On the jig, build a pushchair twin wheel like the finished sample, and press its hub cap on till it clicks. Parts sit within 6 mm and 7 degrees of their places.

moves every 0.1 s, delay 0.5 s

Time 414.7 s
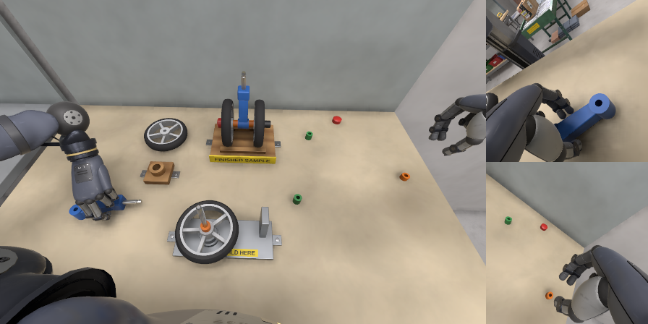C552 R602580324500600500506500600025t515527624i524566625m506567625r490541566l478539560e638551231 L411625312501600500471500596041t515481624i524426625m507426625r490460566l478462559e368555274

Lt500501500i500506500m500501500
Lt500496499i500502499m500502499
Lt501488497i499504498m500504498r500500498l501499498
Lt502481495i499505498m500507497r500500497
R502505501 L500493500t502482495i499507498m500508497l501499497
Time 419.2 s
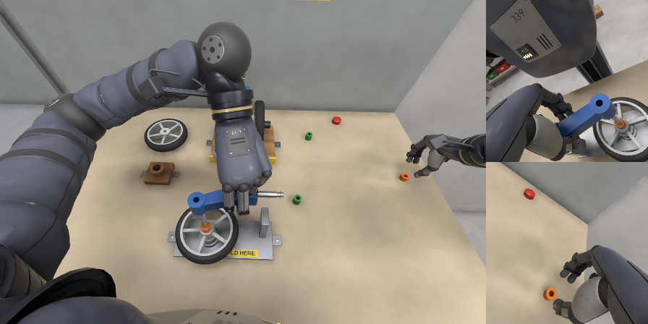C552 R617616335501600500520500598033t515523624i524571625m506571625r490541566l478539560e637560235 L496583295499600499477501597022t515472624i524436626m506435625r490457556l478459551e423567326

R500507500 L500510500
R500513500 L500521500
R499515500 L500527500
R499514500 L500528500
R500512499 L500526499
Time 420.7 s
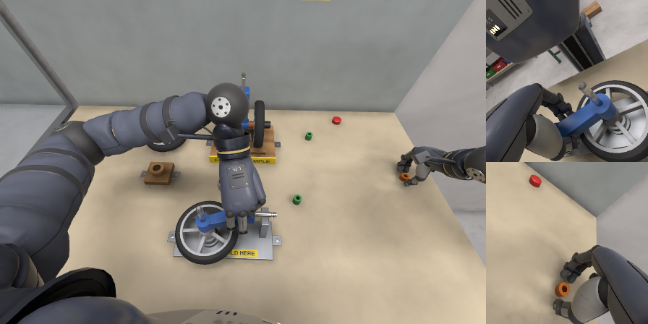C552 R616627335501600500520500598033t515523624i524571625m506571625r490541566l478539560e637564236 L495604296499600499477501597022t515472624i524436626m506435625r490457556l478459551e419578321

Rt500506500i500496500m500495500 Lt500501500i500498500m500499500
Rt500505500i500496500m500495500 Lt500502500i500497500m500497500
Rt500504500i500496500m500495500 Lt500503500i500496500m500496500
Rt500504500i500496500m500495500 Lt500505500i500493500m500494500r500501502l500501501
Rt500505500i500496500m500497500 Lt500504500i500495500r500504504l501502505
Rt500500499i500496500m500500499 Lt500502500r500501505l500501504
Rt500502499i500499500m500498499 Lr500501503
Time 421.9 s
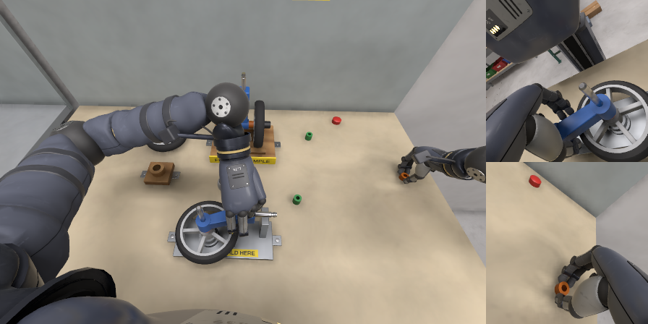C552 R616626335501600500520500598016t515531625i524562626m506562625r490541566l478539560e637564236 L495604296499600499477501597036t515479624i524428626m507428626r490459560l478460555e419578321

R494474500500499500500i499497499l500501498 L494477506500498500500r500501501
R482474500500496500500r500501498 L484479517500494500500r500501501e481484499
R467477501500492500500t500506499r500501498l500501499e500495508 L475487528500490500500
R454481502500489500500t500507498m500497499l500501499 L469498535500487500500
R449485501499487500500 L466506538500486500500
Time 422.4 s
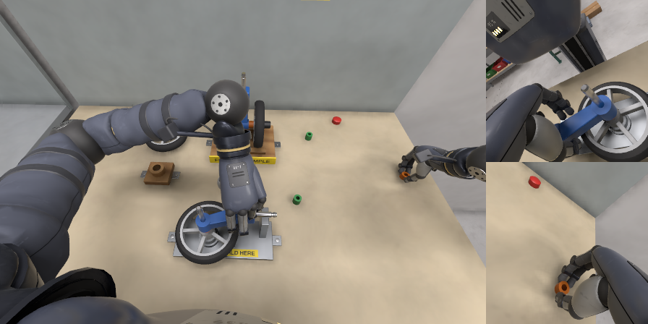C552 R617623335501600500520500598014t516533624i524563625m506561625r490540562l479539556e637563235 L495600296499600499477501597037t515479624i524428626m507427626r490459565l479461560e420577322

R448487500499487500500 L466510538500487500500
R449485498500487500500 L468510538500487500500
R449485496500487501500r500501499l500500499 L468510538501487500500
R449486495500487501500 L468510537501487501500
R448486494500486500500 L467510537501487501500
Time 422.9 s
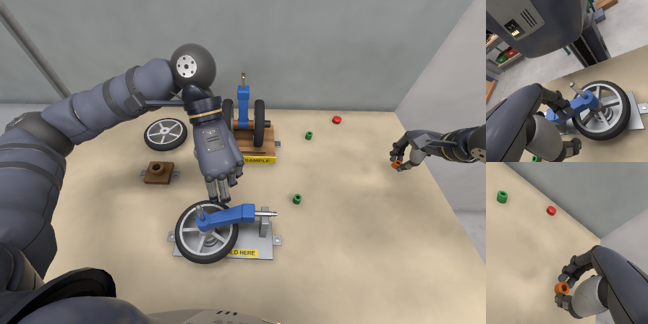C552 R601612336501600500507500600014t516533625i524562625m506561626r490541559l478541554e637560239 L484594309499600498461501592037t515479624i524428626m507427626r490460566l479461560e408571319

R449485492500486500500m500496498 L467510538501487500500e486494489
R450485490500487500500t499507498r500500499 L468511538501486500500e490495492
R450485488500487501500 L468510537501486500500e493497494
R450485487499486501500 L468510537501487500500e496497497
R451485485500486500500 L468510537501487501500
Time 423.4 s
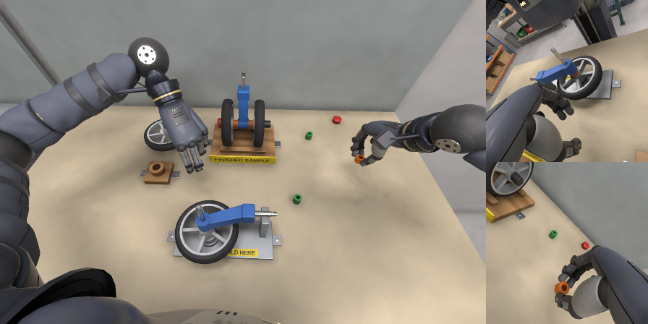C552 R569603333501600500478500598014t516533624i524562625m506561626r490542558l478541553e632562254 L464600332500600499437501578037t515479624i524428626m507427626r490460566l479461560e392569307

R451486483500486500500 L468510537501487501500
R451486482500487500500 L468510537501487500500
R452485480500487500500 L468510538501487500500
R453485478500486501500 L468509537501487501500
R454485477499486501500 L469509536501487501500
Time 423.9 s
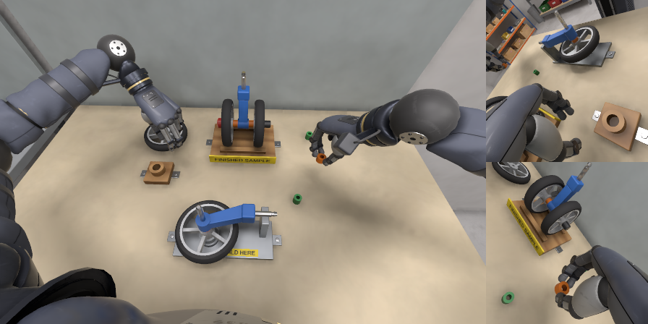C552 R544595328500600500456500590014t515533624i524562625m506561625r490542558l478541553e626561267 L447606351501600499421501561037t515479624i524428626m507427626r490460566l479461560e388568305

R455485476499487500500 L474508531501489500500
R456485474500487500500 L482506523501492500500
R456486473500487501500 L490503514501495501500
R457486471500487501500 L496500506
R459486470500487500500
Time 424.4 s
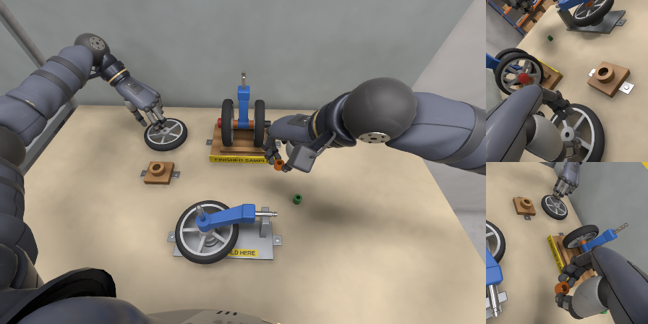C552 R514586315500600500432500573014t515533624i524562625m506561625r490542558l478541553e609557287 L427612374500600500407500536037t515479624i524428626m507427626r490460566l479461560e394568310

R460487470500488500500
R467492475500490500500
R480503484500493501500
R491508493
R498504498499499501500
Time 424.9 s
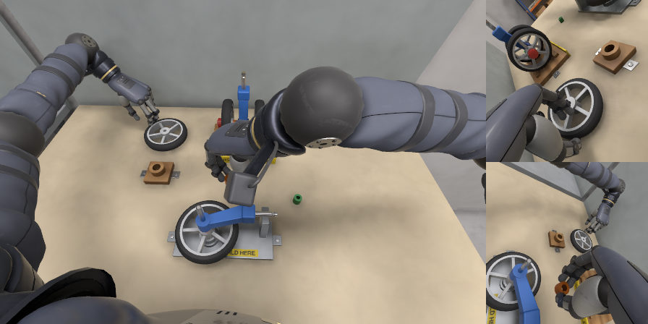C552 R490579300501600500416500554014t515533624i524562625m506561625r490542558l478541553e588550301 L421614381500600501404500528037t515479624i524428626m507427626r490460566l479461560e398567314

hold
R500500500500500500500
hold
R501502499
R503505499501500501500
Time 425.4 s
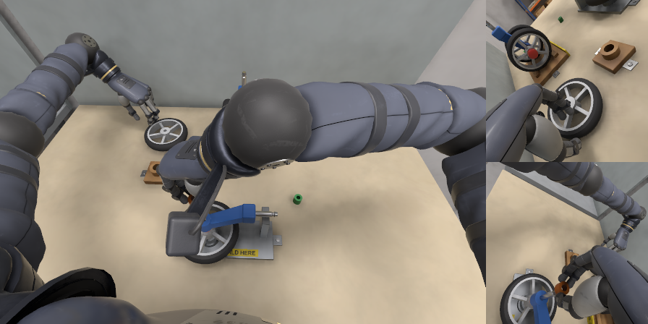C552 R480579292500600500410500545014t515533624i524562625m506561625r490542558l478541553e577549304 L421614381500600501404500528037t515479624i524428626m507427626r490460566l479461560e398567314

R503507499
R502507499501500501500
R501506500
R500504500t501508498i499497499l501500499
R500503500
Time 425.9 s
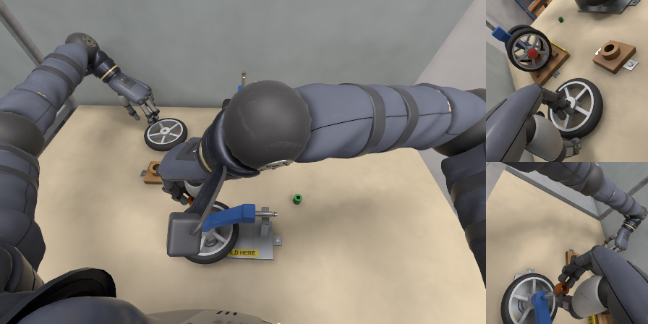C552 R480579292500600500410500544014t515533624i524562625m506561625r490542558l478541553e577549304 L421614381500600501404500528037t515479624i524428626m507427626r490460566l479461560e399567314

R500504499
R500505500
R500505500
R500504500
hold
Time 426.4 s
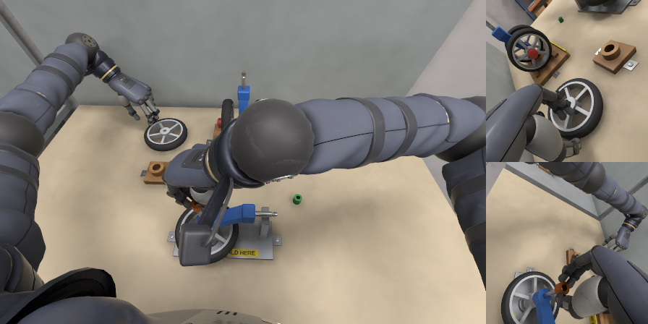C552 R481582292499600502410498544014t515533624i523562625m506561625r490542558l479541552e579552304 L421614381500600501404500528037t515479624i524428626m507427626r490460566l479461560e398567314

hold
hold
R500509499 L501507500t500498500i500502500m500501500
R501519500 L501513500t500494499i500504499m500503499r500500499l500499499
R501522500 L500515500t500497500i500504500m500504500r500500501l501500500
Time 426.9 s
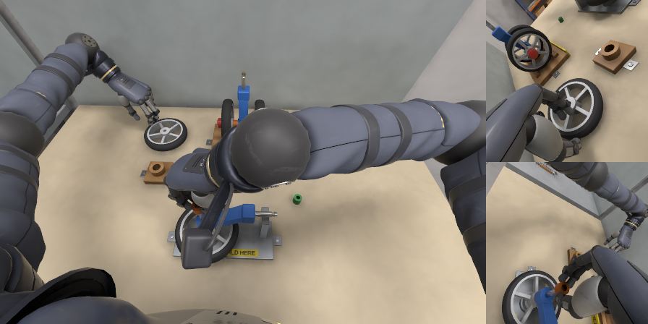C552 R481585292499600502410498544014t516533624i523562625m506561625r490542558l479541552e579553304 L421614381500600501404500528037t515479624i524428626m507427626r490460566l479461560e398567314

R501520500 L500513500t500498500i500502500m500502500r500500501
R500516500 L501512499t501495499i499503499m500503499r500500498l500500498
R500510500t499507498m500496499 L500511499t500499500i500501500m500501500r499500500l500499500
R500504500 L500510500t500496499i500503499m500503499r500500499l500500499
L500509500t500501500i500499500m500500501r500500501l500500501
L500505500t500496500i500502500m500502500r500500499l500500499
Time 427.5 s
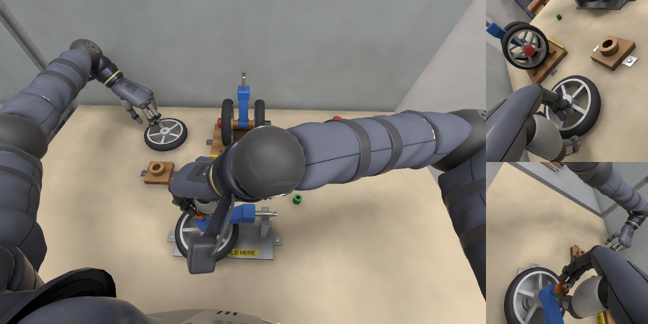C552 R481591292499600502410498544014t516533624i523562625m506561625r490542558l479541552e580558303 L421618381500600501404500528030t515475624i524431625m507430625r490460565l479461559e399568314

L500501500t500501500i500499500m499500500r500500501l500500501
R500500499 Lt500496499i500502500m500503499r500500499l500500499
Lt500503500i500499500m500499500r500500501l500500501
Rt500505499m499497499 Lt500499501i500502501m500503501
Rt500502500i500499500m500499500 Li500503500m500504500
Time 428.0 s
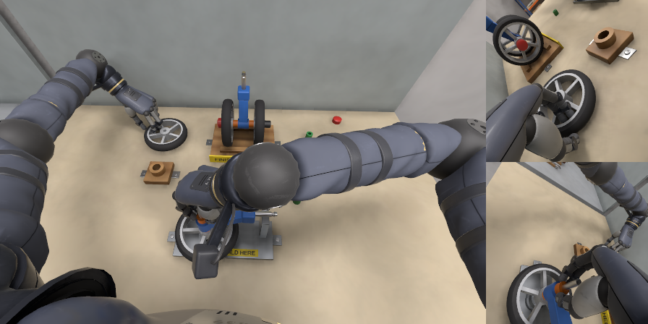C552 R481596292499600502410498544014t515533624i523562625m507561626r490542558l479541552e580561303 L422625380500600501404500528024t515472623i523433625m507433625r490460565l479461559e400571314

Rt500499500i500501500m500501500 Lt500498501i500504500m500505500
Rt500498500i500502500m501502500 Lt500496500i500505500m500505500
Rt500497500i500504500m500504500 Lt500495500i500504500m500505500
Rt500496500i500505500m500504500 Li500505500m500505500
Rt500488499i500512500m500512499r500498503l500498502 Lt500499500i500501500m500501500
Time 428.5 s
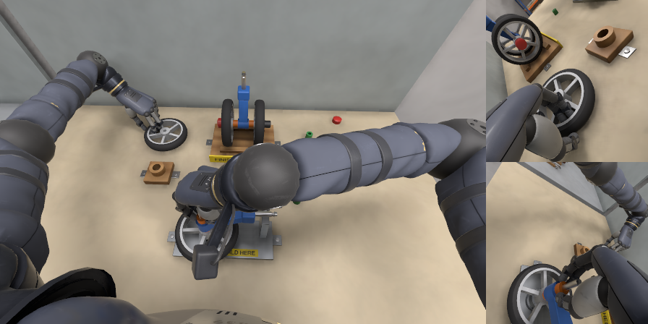C552 R481596292499600502410498544014t515533625i523562625m506561626r490542558l479541552e580561303 L422625381500600501404500528022t515471624i524434625m506435625r490460566l478461559e400571314

Ri500509500r500497504l500499505 Lt500493498i500503499m500503498l501500499
Rt500492500r500499506l500499505 Lt501486495i499505498m500506497r500500497l501500497
Lt501481493i499508497m499508496
R501498500r500501503l500500502 L500498500t501483494r500500497
R501487500r500500502l500500502 L500489500t501483494i498508497m499509496r500500497l501500498
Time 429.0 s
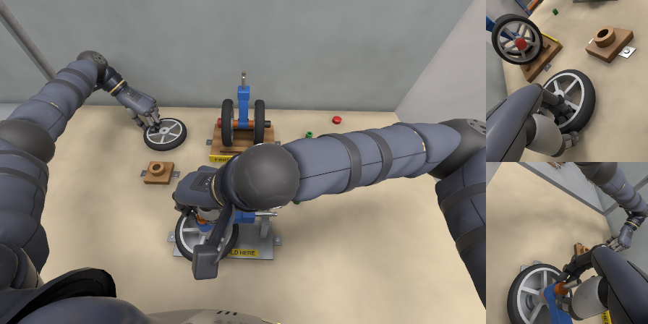C552 R481596292499600502410498544022t515529625i523567625m507565626r490542558l479541552e580561303 L422625381500600501404500528014t515469625i524440626m506440626r490460566l478461560e400571314

R501474501r500500502 L501478499l501499498e494490500
R504465504500502500500 L506471492500502500500r500500497l500500498e487488494
R510465509500506500500 L511469483500504499500t502484495i499509497m500510496r500500497l500500498
R522483520500511500500 L517471473499507499500
R532503531500516500500 L523473465499509498500r500499497l500499498
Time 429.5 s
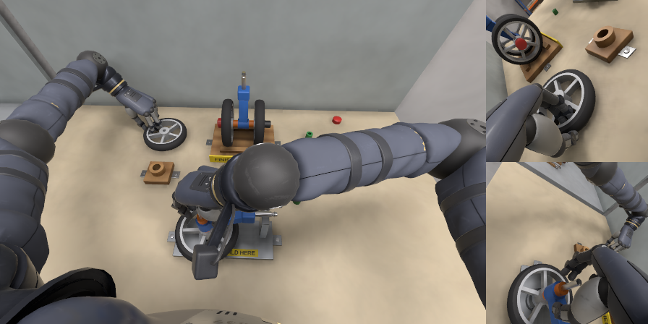C552 R481596292499600502410498544042t515518625i523575625m507575625r490540564l479539557e580560303 L422624381500600501404500528011t515467624i524441625m506440625r490460563l479461557e400571314

R537512537500519500500 L527474462499510498500
R537513537500519499500 L527474462499510498500
R536513536499518499500 L526474462499510498500r499499499l500499499
R536512536500518500500 L525475462498510498500
R536512537500519500500 L525475462498510498500
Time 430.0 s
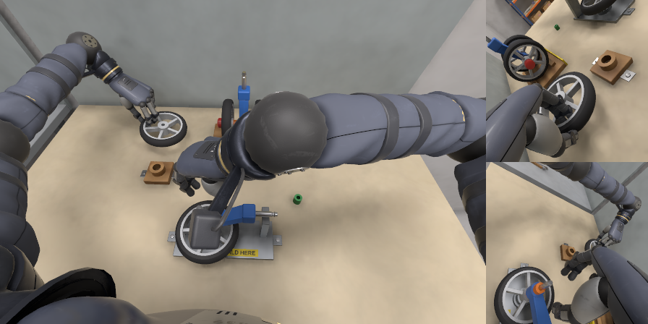C552 R488582299499600502417498555042t515518625i523575625m507575625r490540566l478539559e589552301 L428609372500600500407500536011t515466624i524440625m507440626r490460559l479460553e391566307

R537513537500519500500 L526474462498510498500m499511495r500498499e495492496
R536513536500519500500 L526474462498510498500
R536512536501518499500 L526474462498510498500
R536512536501518499500 L526475462499510498500
R536512536500519500500 L527477462498510498500
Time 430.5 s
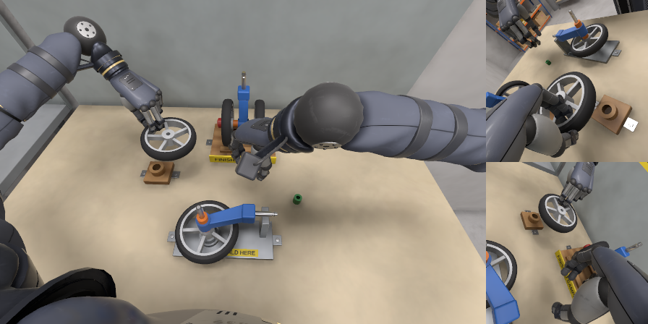C552 R508589319499600501442499581042t515518625i523575625m507575625r490540566l478539559e604556292 L442595350503600499415503553011t516466624i524440625m507440626r490458556l478459551e384564301

R536513536500519500500 L528481460498511498500
R536513536500518500500 L529486459498511498500
R536512536500518500500 L528491459498511498500
R536512537500519499500 L526495462498510498500e512501512
R536512537501519499500 L519503474498507499500
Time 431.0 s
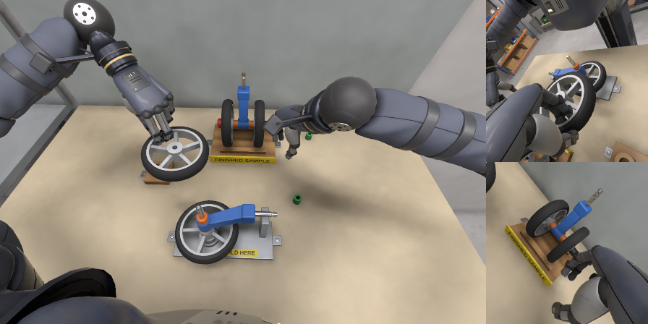C552 R528596340500600501474499597042t515518625i523575625m507575625r490540566l478539559e610559286 L456581329504600497427505569011t516466624i524440625m507440626r490457556l478459551e385561302

R535512536501519500500 L510510486
R535512536500518500500 L504508495499501499500
R535513536500518500500
R535512536501519499500
R536512536501519499500
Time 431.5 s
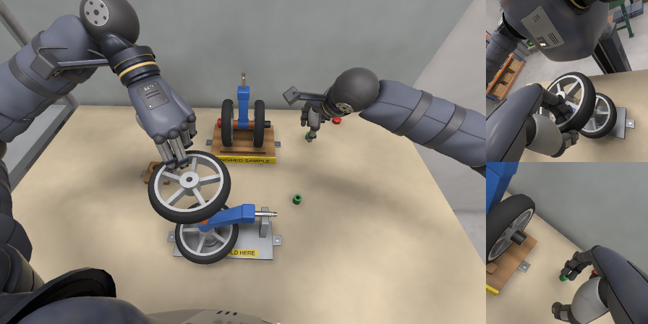C552 R547603358500600500506500600042t515518625i523575625m507575625r490540566l478539559e610561286 L469576309505600494441508581011t516466624i524440625m507440626r490457556l478459551e390562308

R535512536500518500500
R533512535500517500500
R526509528501514500500
R517506519501510499500
R508502509501505499500 Lt501485495m499511494
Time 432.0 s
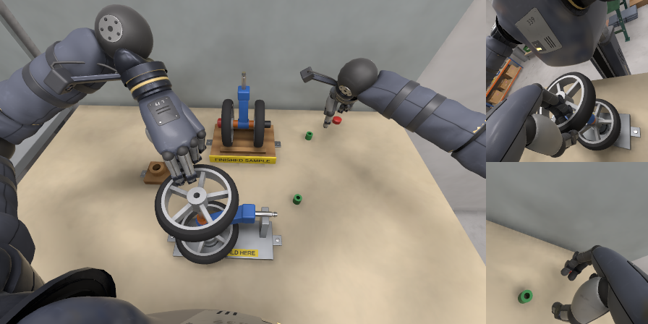C552 R569610381500600500545500589042t515518625i523575625m507575625r490540566l478539559e602563292 L472579305506600492444509582011t516466624i524440625m507440626r490457556l478459551e391563308

R502500502
R500499500
hold
hold
hold
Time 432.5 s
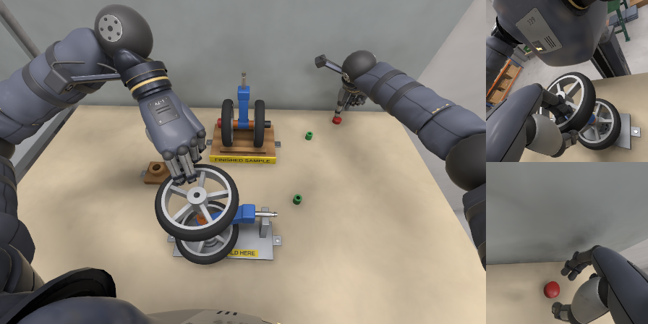C552 R583616395500600499565501576042t515518625i523575625m507575625r490540566l478539559e590563298 L472579305506600492444510582011t516466624i524440625m507440626r490457556l478459551e391563308

L499502498500500499500
L497504497
L497504497500500499500
L498504498
L500504500
L500503500
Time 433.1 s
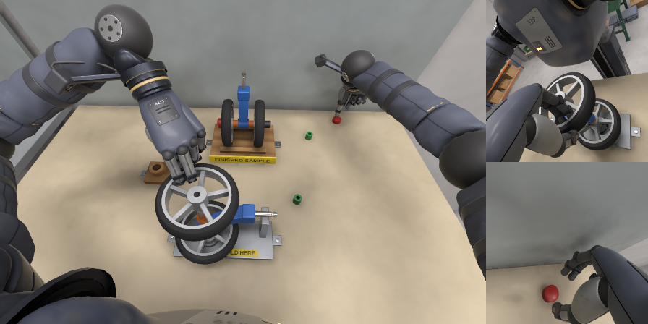C552 R583616395500600500566500575042t515518625i523575625m507575625r490540566l478539559e589563299 L472579305506600492444510582011t516467624i524440625m506441626r490457556l478459551e390563308

L500503500
L500504500
L500504500
L500504499
L500503499
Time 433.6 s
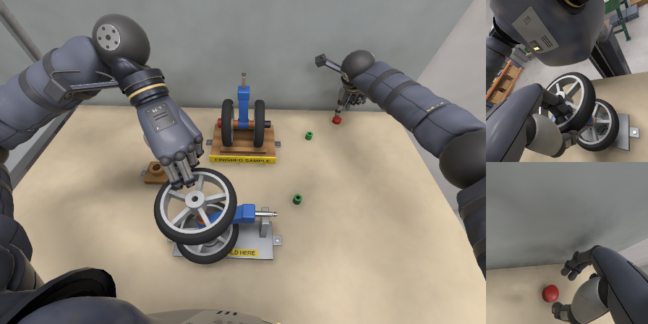C552 R583616396500600500566500575042t515518625i523575625m507575625r490540566l478539559e590563299 L471581304507599492444510582011t516467624i524440625m506441626r490457556l478459551e389564306

hold
hold
hold
R500506500 L500507500
R501513500 L501514500
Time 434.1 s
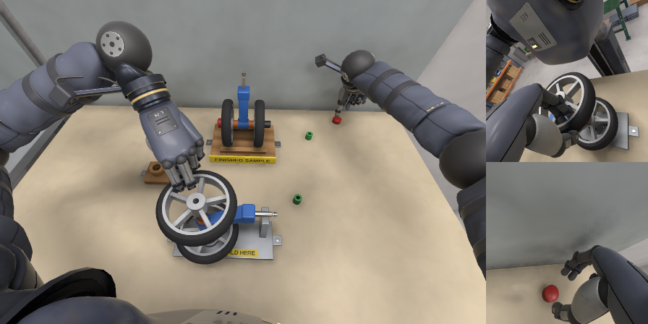C552 R583616396500600500566500575042t515518625i523575625m507575625r490540566l478539559e590563299 L471583304507599492444510582011t516467624i524440625m506441625r490457556l478459551e388565305

R500515500 L501515500
R500514500 L500512500
R500512500 L500509500
R500510500 L500506500
R500510499 L500503500
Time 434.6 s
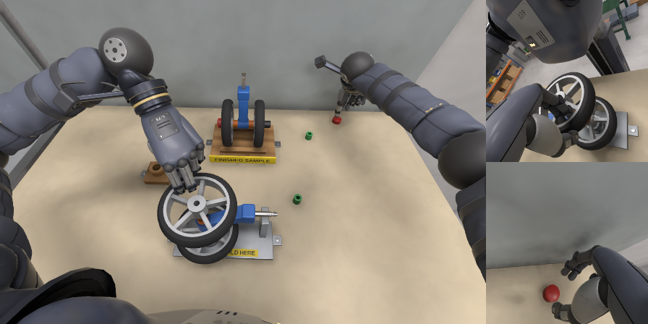C552 R584618396500600500566500575042t515518625i523575625m507575625r490540566l478539559e589564299 L471587304507599492444510582011t516467624i524440625m506441625r490457556l478459551e388566305

R500509499
R500505500
hold
R501500500
Lt500485495
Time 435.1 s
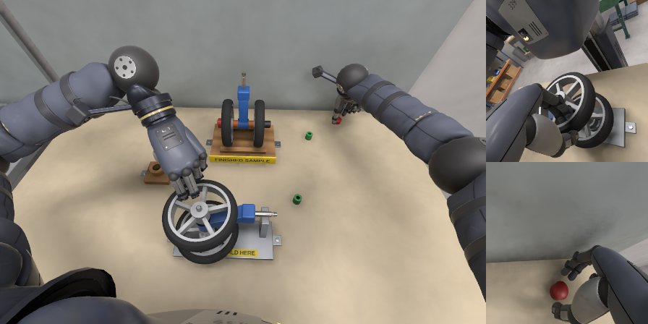C552 R584625396500600500566500575042t515518625i523575625m507575625r490540566l478539559e588567299 L471592304507599492444510582011t516467624i524440625m506441625r490457556l478459551e388568304

Rt500505500i500497500m499496500 Lt500489497i499507498m500508496
Rt500506500i500496500 Lt500496499i500502499m500503499
Ri500496500m500496500 Lt500501500i500499500m500499500
Rt500505500i500496500m500496500 Lt500502500i500498500m499498500
Rt500505500i500496500m500496500 Lt500503500i500497500m500497500
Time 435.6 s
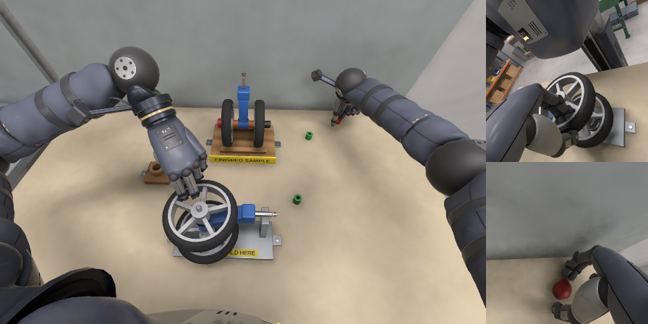C552 R584627396500600500566500575042t515518625i523575625m507575625r490540566l478539559e587568299 L471592304507599492444510582011t516467624i524440625m506441625r490457556l478459551e388568304

Rt500505500i500496500m500496500 Lt500504500i500496500m500496500
Rt500505500i500496500m500496500 Lt500504500i500496500m500495500r500502504l500501502
Rt500500499i500499500m501500500 Lt500502500l501502505
Rt500505499m500499500 Lr500502507l500501504
Rt501509497i500497499m500497498r500500497l501500498 Lr500500504
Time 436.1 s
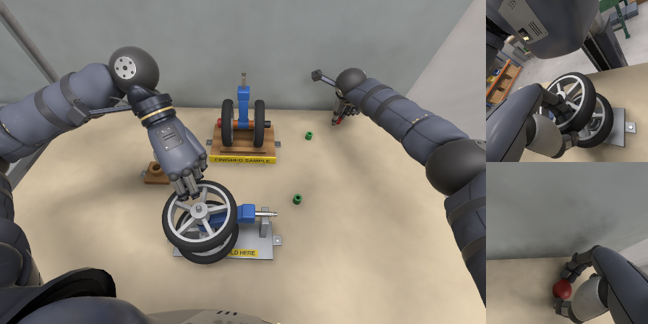C552 R584627396500600500566500575028t515526625i523569625m506569625r490540566l478539559e587568299 L471592304507599492444510582016t515469624i524438625m506438626r490457556l478459551e388568304

R500498500t501510498 L500498500r500500504l500500502
R500488500i499496499m500495499l501501497 L500488500r500500502
R498477498500499500500r500500497e507493500 L499477501500499500500r500500502
R492473492500496500500l500500498e516494493 L492476509500494500500r500500502l500500502
R483475483500492500500r499500497l500500498 L483482518501488501500
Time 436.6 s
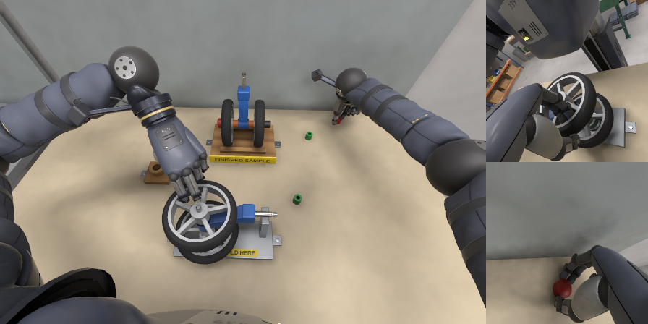C552 R584627396500600500566500575025t515528624i524568625m506568625r490540565l479539559e587568299 L471591304507599492444510582024t515473624i524434625m506433626r490459562l478460556e388568304

R474479474500487500500 L477491524501485501500r500501501
R466483466500483500500r500500497l500501498 L475497527501483501500l501500501
R463485463499481501500 L475499529501482501500e482488479
R463486463499481501500 L475499529501482502500l501501501
R463486463499481501500r500501498l500501498 L475499529501482502500
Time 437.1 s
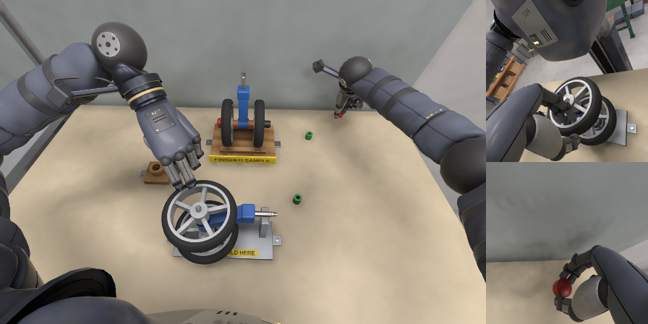C552 R581617393501600500563500578024t515529624i523568625m506567625r491540561l479540555e591565298 L469583307507599493439510579024t515473624i524434625m506433626r490459565l478460558e387565304

R463486463499481500500 L475499529501482501500
R462485463500481500500 L474499529501482501500
R462485463499481501500t500508498i500496499r499501499 L474499529501482502500
R463485463499481501500 L475499529501482502500
R463486463499481500500 L476499529501482502500
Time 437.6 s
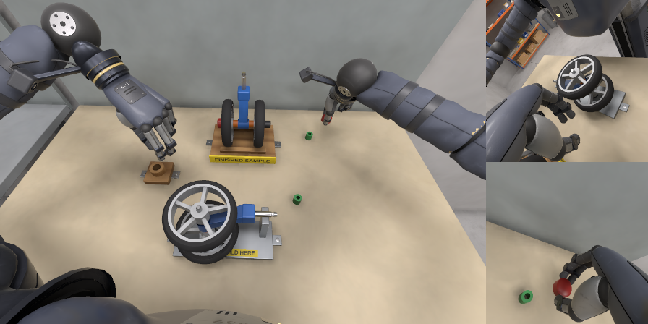C552 R562608374501600500535499594024t515529624i523568625m506567625r490540558l479541553e605563289 L455581323507600497416507554024t515473624i524434625m506433626r490460566l479461560e378559294

R462486464499481500500 L475499529500482502500
R462485464499481500500 L475499529500482502500
R463486463499481500500 L475499529500482502500
R463486463500481501500 L475499529500482502500
R463485463500481501500 L476499528500482502500
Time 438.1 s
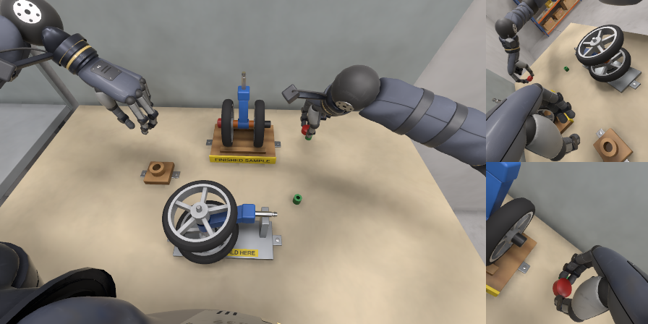C552 R540599352501600501496499600024t515529624i524568625m507567625r490542556l478542551e611560286 L439581341504600500402504519024t515473624i524434625m506433626r490460566l479461560e373556287

R464485464499481500500 L477499527501483502500
R464485464499481500500 L482499522501487501500
R463485463499481500500e481495514 L488499515500491501500
R463485463500481501500 L494499507
R464486464500482501500
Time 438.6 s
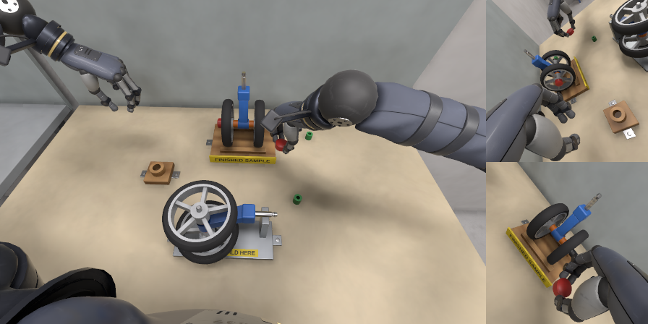C552 R519591331500600501460499592024t515529624i524568625m507567625r490542556l478542551e607556289 L425580357501600500401501484024t515473624i524434625m506433626r490460566l479461560e373556287

R464486463499482500500
R463486463499481500500
R464487465500482500500
R467489468500483500500
R478498477500488501500
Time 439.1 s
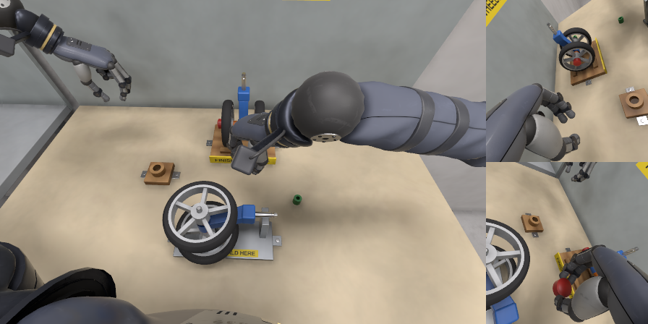C552 R499583311500600501430500571024t515529624i524568625m507567625r490542556l478542551e595553297 L419580364500600500405500469024t515473624i524434625m506433626r490460566l479461560e374556289

R489507488500494501500
R496507495 L501500500
hold
R501500500499500500500
Rt501507498m499495497r500501500
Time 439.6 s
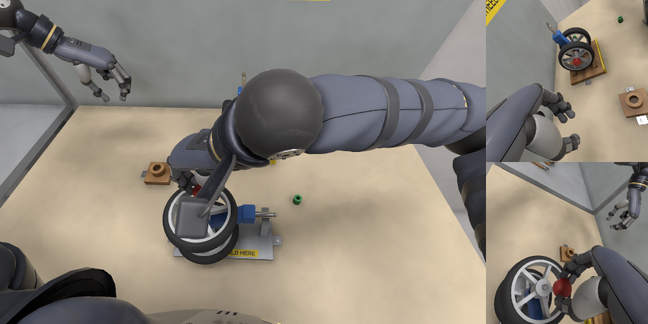C552 R482577294501600501412500547024t515529624i524568625m507567625r490542556l478542551e581548304 L419580364500600500405500470024t515473624i524434625m506433626r490460566l479461560e375556289

hold
Rt501505499i500498500m500497499
R501504500502500500500r500500501l501500501
R502507499503500500500
R502507499503500499500t500505499r500500501l500499501
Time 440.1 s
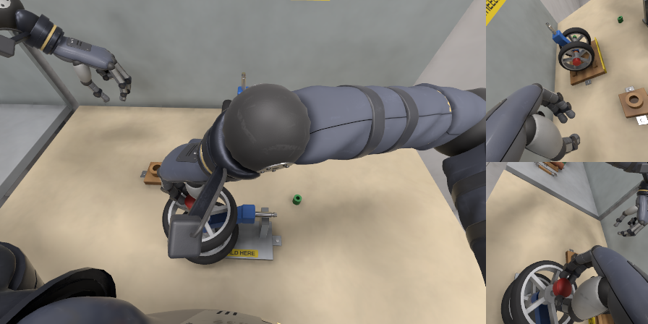C552 R480580292500600500410500544024t515529624i524568625m506567625r490542556l478542551e577549304 L419581364500600500405500470024t515473624i524434625m506433626r490460566l479461560e374556289

R501506499
R501505499501500500500
R500504500
R500504500
R500504500
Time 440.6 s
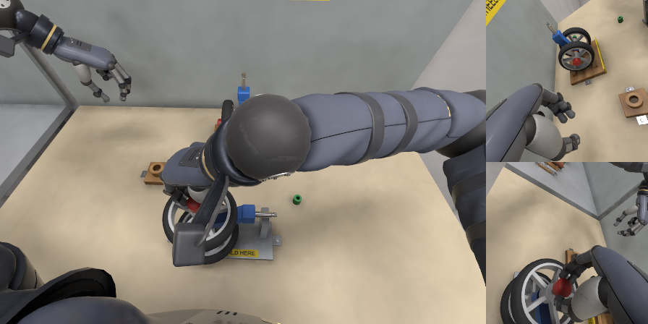C552 R481582292501600503410499544025t516528624i524568625m506567625r490542557l478541552e578550304 L419581364500600500405500470024t515473624i524434625m506433626r490460566l479461560e374556289

R500505500
R500506500
hold
hold
hold
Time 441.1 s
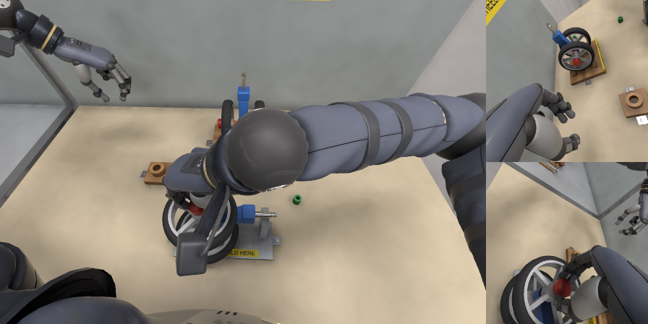C552 R481584292501600504410499544025t516528624i524568625m506567625r490542557l478541552e578551304 L419581364500600500405500470024t515473624i524434625m506433626r490460566l479461560e374556289

Rt500503500i500499500m500499500
Rt500501500i500499500m500499500
Rt500499500i500502500m500501500
Rt500497500i500503500m500503500
Rt500496500i500505500m500504500
Ri500502500
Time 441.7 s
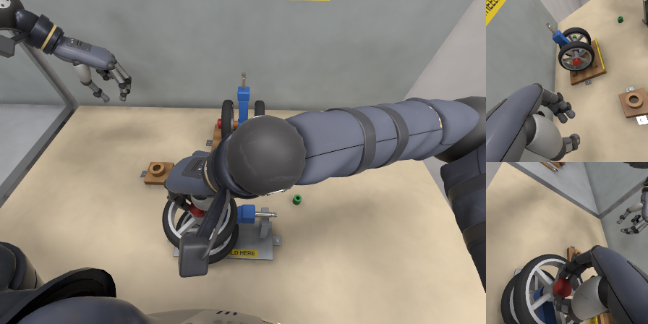C552 R481586292501600504410499544025t516528624i524568625m506567625r490542557l478541552e578552304 L419581364500600500405500470024t515473624i524434625m506433626r490460566l479461560e374556289

Rt500497500r500498503l501499502
Rr500498504l501498503
Rr500497504l501499505
Rr500500505
R501497500r500500504l500500503
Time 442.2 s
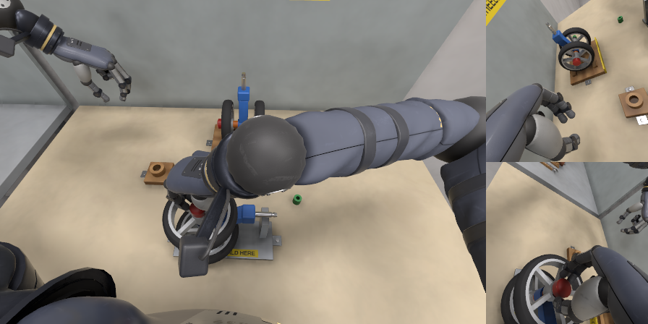C552 R481586292501600504410499544031t515525625i524571626m506570625r490542557l478541552e578552304 L419581364500600500405500470024t515473624i524434625m506433626r490460566l479461560e374556289

R501491500498500500500r500501503
R499488500497500500500l500500502
R497488502497500501500r500500501
R497491502
hold
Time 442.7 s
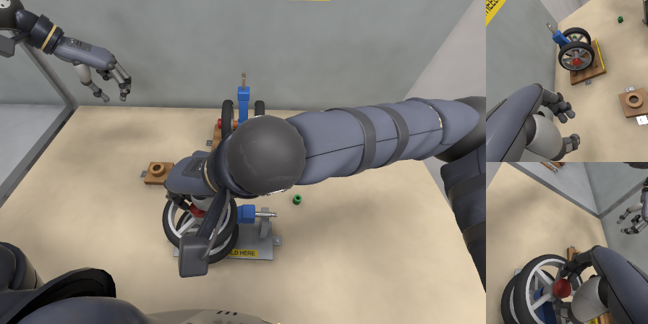C552 R481586292501600504410499544035t515522625i524572626m506571625r490540563l479539557e578552304 L419581364500600500405500470024t515473624i524434625m506433626r490460566l479461560e374556289

hold
hold
Rt500506500i500494500m500495500
R500501500
R501502500t500506500i499494500m500495500
